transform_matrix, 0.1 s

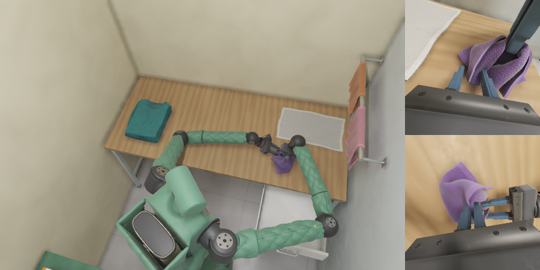R 815 -79 914, -11 23 -97, -42 87 25, 8. L 843 -9 856, 43 -75 -50, -87 -50 0, 38. Base. Camera -103 -501 2698, 31 44 -84, 72 -69 -10
right matrix: -0.901 -0.419 -0.112 0.815 -0.434 0.872 0.228 -0.079 0.002 0.254 -0.967 0.914; gripper: 0.008
left matrix: 0.248 -0.867 0.432 0.843 -0.435 -0.499 -0.750 -0.009 0.865 -0.002 -0.501 0.856; gripper: 0.038
base: 0.000 0.000 0.000

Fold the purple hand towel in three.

right matrix: -0.901 -0.418 -0.114 0.815 -0.434 0.871 0.232 -0.079 0.002 0.259 -0.966 0.914; gripper: 0.004
left matrix: 0.248 -0.867 0.432 0.843 -0.434 -0.499 -0.750 -0.009 0.866 -0.002 -0.500 0.856; gripper: 0.034
